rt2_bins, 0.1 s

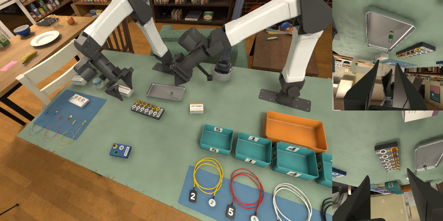R 378 -339 895, -1 59 -81, -100 -4 -1, 75. L 223 -145 899, 24 -71 -66, 95 33 0, 34. Camera 688 133 1405, -47 -39 -79, -49 86 -13

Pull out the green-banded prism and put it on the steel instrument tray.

0 128 128 128 128 128 128 2 128 128 128 128 128 128 141
